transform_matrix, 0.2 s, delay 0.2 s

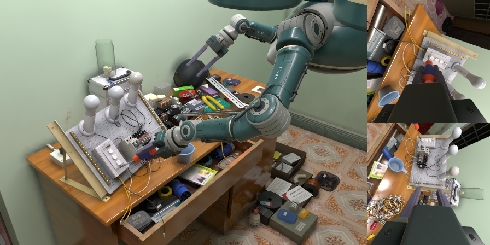R 439 96 431, 43 57 -69, 75 19 63, 42. L 344 455 275, 75 14 -64, 47 57 67, 25. Camera -317 1025 909, 56 -65 -51, -75 -66 0
right matrix: -0.493 0.753 0.435 0.439 0.796 0.190 0.574 0.096 0.350 0.630 -0.693 0.431; gripper: 0.042
left matrix: -0.465 0.468 0.752 0.344 0.806 0.574 0.141 0.455 -0.366 0.672 -0.644 0.275; gripper: 0.025

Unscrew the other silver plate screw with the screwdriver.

right matrix: -0.493 0.754 0.435 0.439 0.797 0.190 0.574 0.096 0.350 0.629 -0.694 0.431
left matrix: 0.142 0.654 0.743 0.346 0.929 -0.347 0.128 0.456 0.342 0.672 -0.657 0.276; gripper: 0.000
